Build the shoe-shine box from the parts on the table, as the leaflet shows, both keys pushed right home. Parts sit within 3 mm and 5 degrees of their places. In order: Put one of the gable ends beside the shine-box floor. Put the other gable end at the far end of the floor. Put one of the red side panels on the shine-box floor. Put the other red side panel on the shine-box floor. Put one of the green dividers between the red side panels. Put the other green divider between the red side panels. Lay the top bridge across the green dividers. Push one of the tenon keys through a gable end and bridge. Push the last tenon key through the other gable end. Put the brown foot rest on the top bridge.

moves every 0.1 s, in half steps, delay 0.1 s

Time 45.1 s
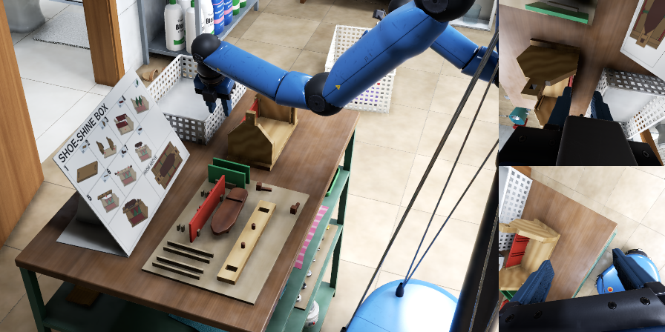C538 R577742669463591520590530533094e665715621 L479748626511595529406500535034e542699568

L472502404
L480512402498502500500
L492524402496502501500
L498532405
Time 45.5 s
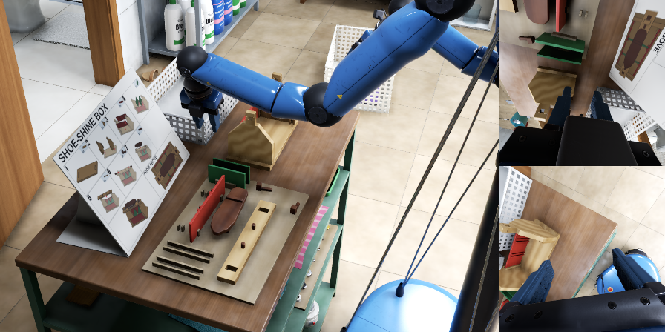C538 R577742669463591520590530533094e665715621 L473748604511595528407500536034e540701559

L503540406496500503500
L505542407
L507542407
L506540411496502501500
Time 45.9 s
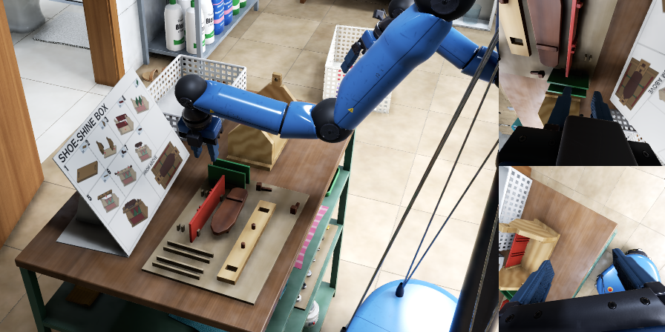C538 R577742669463591520590530533094e665715621 L473756583510596526407500536034e545706551

L504536424
L503528442
L502514469
hold
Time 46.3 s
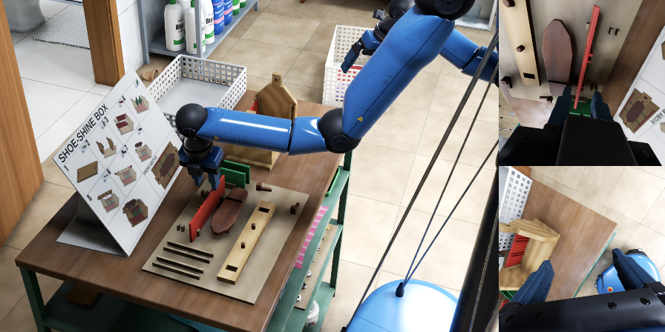C538 R577742669463591520590529533094e665715621 L474764567510596525407500537034e548707545

L500500500
hold
hold
hold
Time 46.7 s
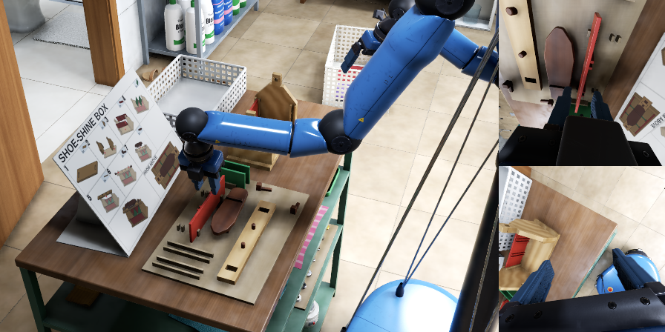C538 R577742669463591520590529533094e665715621 L474765566510596524407500537034e548708544

L500516500
L500532498
L500538498
L498534500
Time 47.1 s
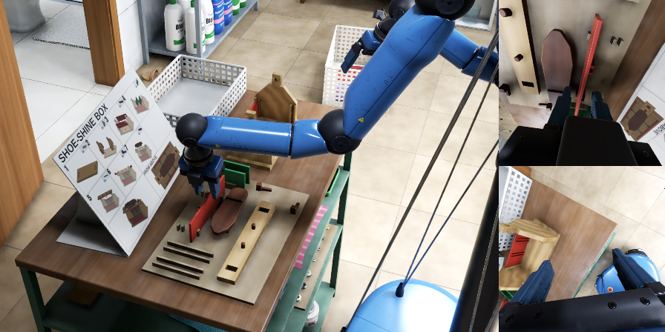C538 R577742669463591520590529533094e665715621 L474769565510596524407500537034e548708544

L500534500
L500530500
L500518500
hold
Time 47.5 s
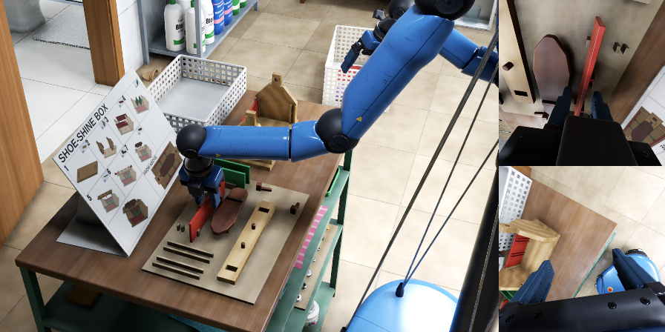C538 R577742669463591520590529533094e665715621 L474776565510596524407500537034e547707544

hold
L502500500500500500466
hold
hold
L500498500
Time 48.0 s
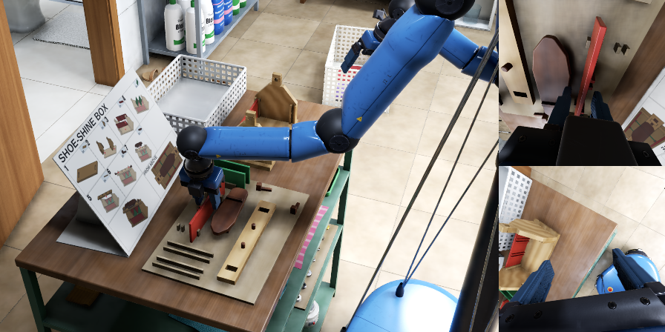C538 R577742669463591520590529533094e665715621 L474777565510596524407500537033e547707544

hold
hold
hold
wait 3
L500480500
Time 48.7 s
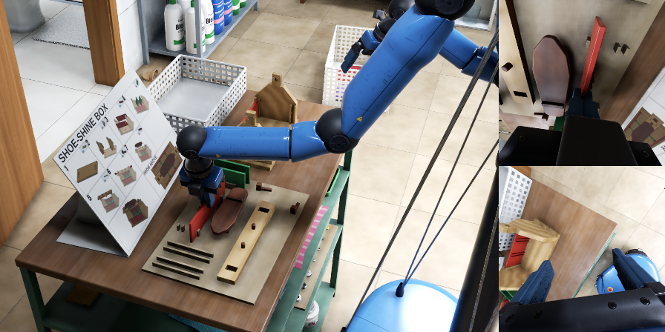C538 R577742669463591520590529533094e665715621 L474776565510596524407500537005e547707544

L500456500
L507436505
L517424513500500500500
L534424530500498502500
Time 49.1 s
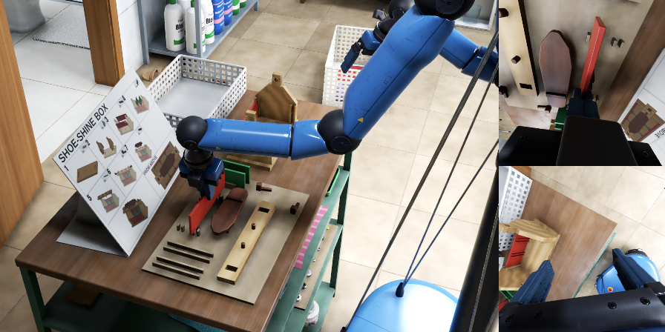C538 R577742669463591520590529533094e665715621 L475768566510597524407500537005e549708544

L554432547
L570450558502500502500
L575464565503500504500
L578474569503500504500
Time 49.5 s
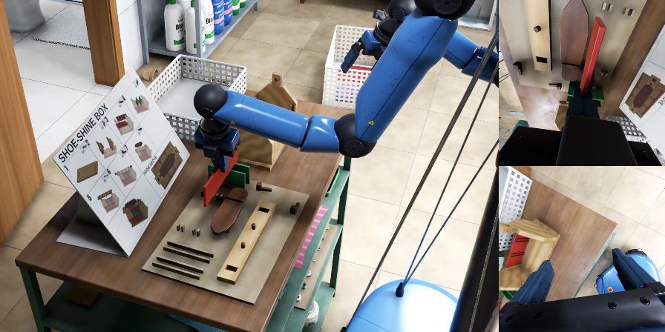C538 R577742669463591520590529533094e665715621 L485754575507597525407498536005e558712546

L578478571502500502500
L575480575502498502500
L568482581
L561486588
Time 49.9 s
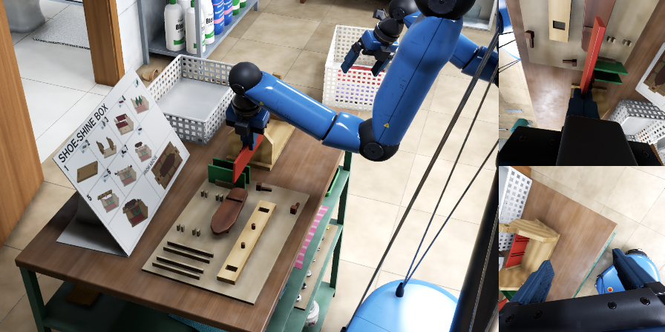C538 R577742669463591520590529533094e665715621 L502748591504597526407495535005e570715548

L554490592
L546494595502500498500
L539496600501500496500
L532500604499500496500
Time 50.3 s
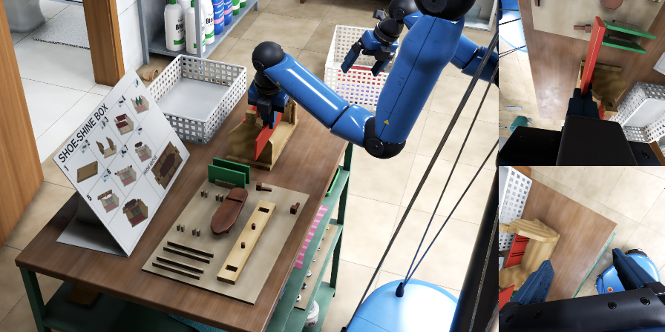C538 R577742669463591520590529533094e665715621 L514746610504596526406495535005e573715552

L528502605499500496500
L528506605499500496500
L525510599499500496500
L519522578
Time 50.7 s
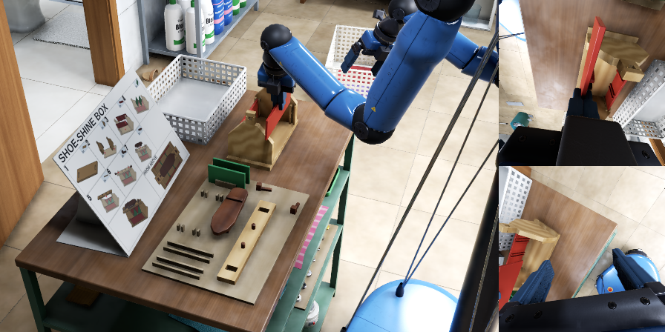C538 R577742669463591520590529533094e665715621 L520747633507597525406498535005e568712562

L514530550500500498500
L506522523
hold
L498500500
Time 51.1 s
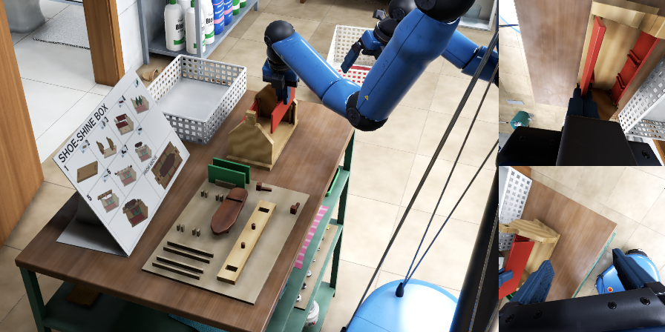C538 R577742669463591520590529533094e665715621 L524752645509597524406500535005e566710569

hold
hold
hold
L502502502496500501500
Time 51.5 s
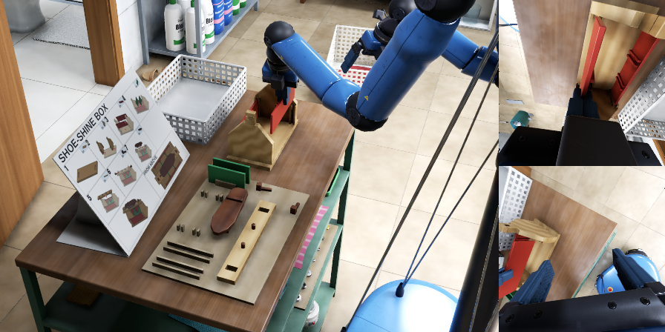C538 R577742669463591520590529533094e665715621 L523752645509597524406500535005e566710569

L502506502494500503500
L500508500
L500510500
L502508502
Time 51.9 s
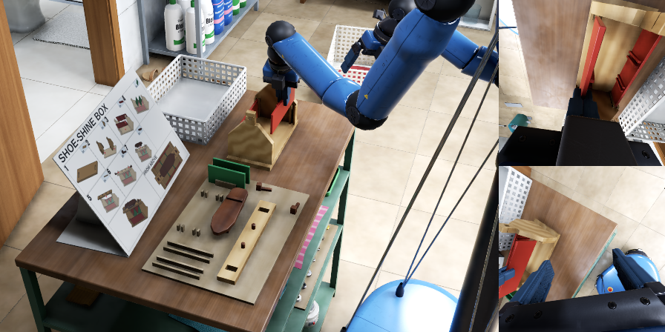C538 R577742669463591520590529533094e665715621 L523753646508597522406500535005e566709570

L503504504
L500506500502500500500
L500508498506500497500
L499512496506500497500
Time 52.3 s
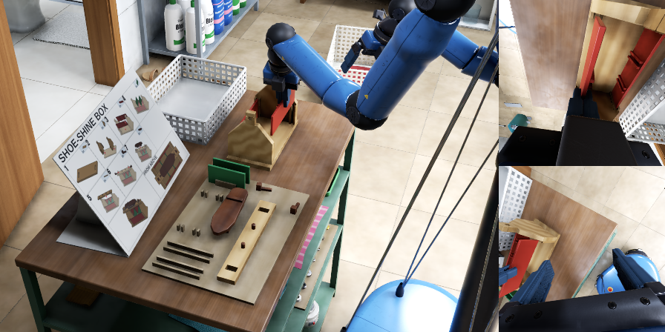C538 R577742669463591520590529533094e665715621 L524755646508597522406500535005e567709570

L499514496
L500516498
L500516500
L500510500
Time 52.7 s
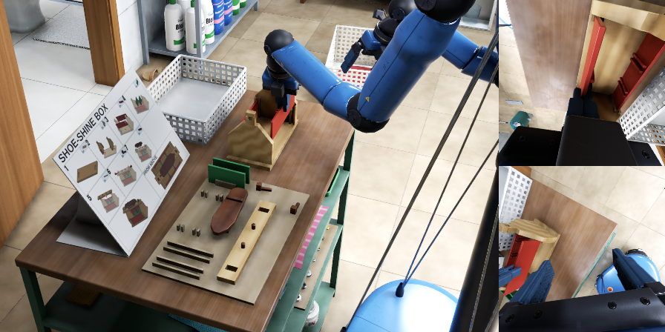C538 R577742669463591520590529533094e665715621 L523758645509597525406500535005e567710568

hold
L500500500
hold
hold
L502516500
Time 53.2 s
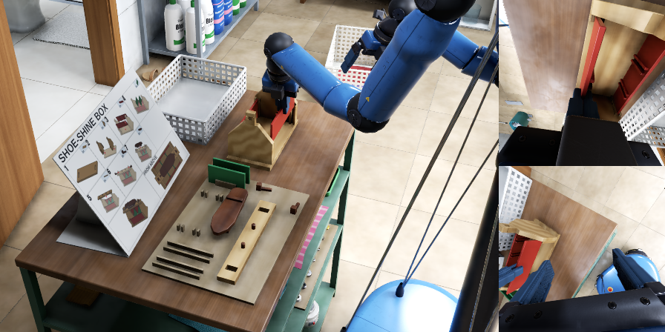C538 R577742669463591520590529533094e665715621 L523760645509597524406500535005e567710568

L502534500
L500542500
L500540500
L500540500
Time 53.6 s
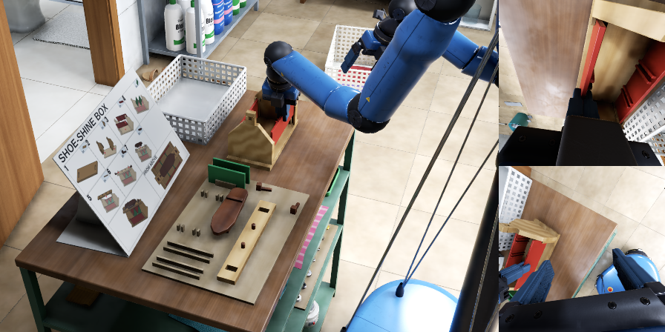C538 R577742669463591520590529533094e665715621 L524767645509597524406500535005e567710568

L500538498
L500530498
L500520500
L502510500
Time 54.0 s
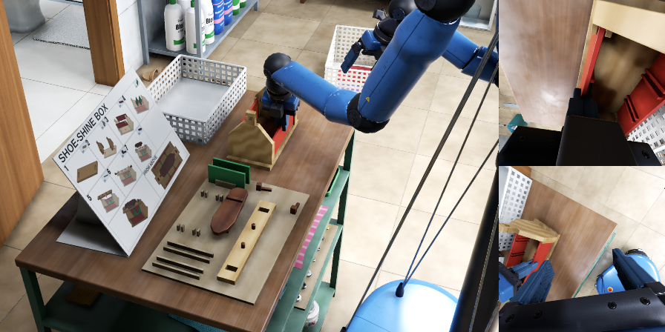C538 R577742669463591520590529533094e665715621 L523775645509597524406500535005e567710568

hold
hold
L500504500500500500517
hold
hold
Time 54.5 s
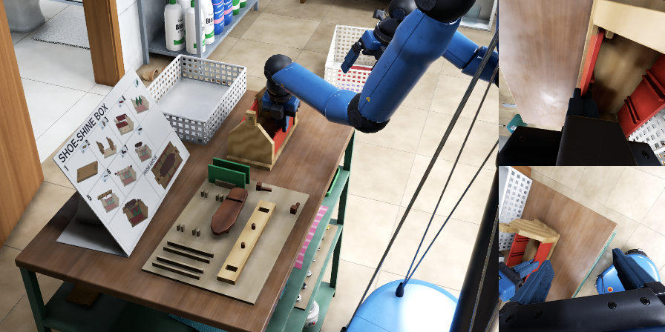C538 R577742669463591520590530533094e665715621 L523775645509597525406500535005e567710568

hold
hold
hold
hold
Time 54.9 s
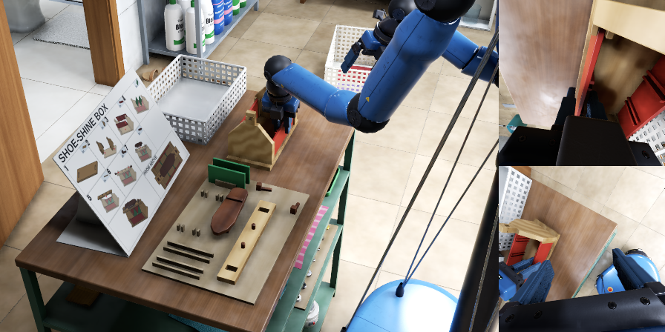C538 R577742669463591520590529533094e665715621 L523776645509597525406500535022e567710568

hold
hold
L500472500
L500444498500502500503
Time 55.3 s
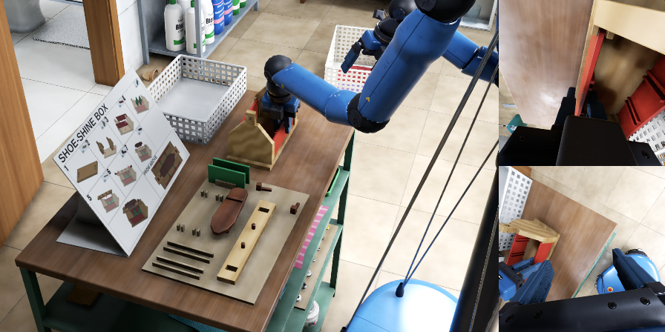C538 R577742669463591520590529533094e665715621 L524775645509597525406500535022e567710568

L497436484499510506500
L494444469500520510500
L490456457501526514500
L489470451499530518500
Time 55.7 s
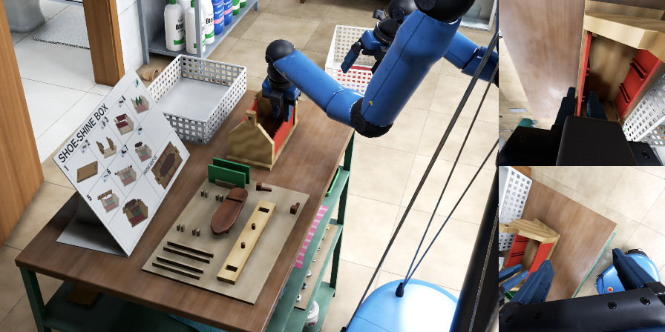C538 R577742669463591520590530533094e665715621 L522762641506597524411494544024e569711565

L489478451497532519500
L486482450497532517500
L487486452497532517500
L485488454497532519500
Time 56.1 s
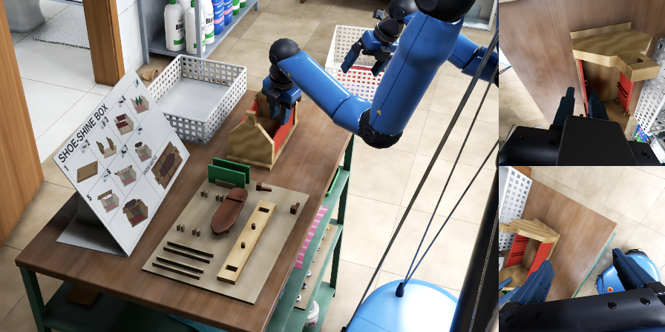C538 R577742669463591520590530533094e665715621 L520757630498597523425483564025e573714559

L483490454495530519500
L481492455495530517500
L478494457495532517500
L474498460493532518500
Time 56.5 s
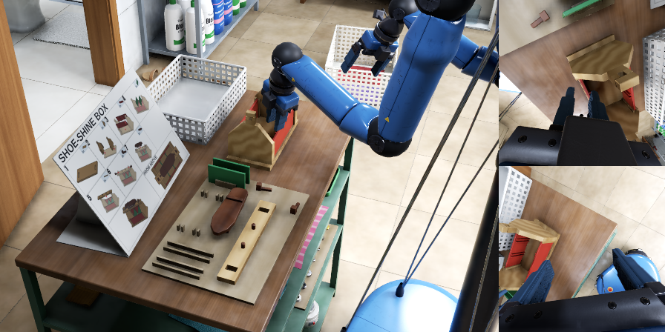C538 R577742669463591520590530533094e665715621 L516755620490597522446476581025e577715553

L473500462493532518500
L471502465493530518500
L467504467491530518500
L465508468491532518500
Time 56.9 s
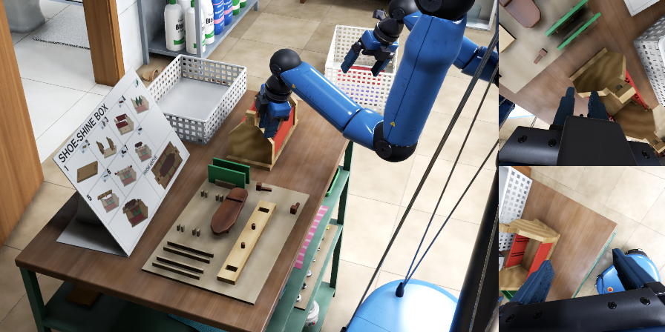C538 R577742669463591520590529533094e665715621 L510755612482596520470475592025e579716549

L463510468491530516500
L462512471489530516500
L458512473489530518500
L456514474489530518500
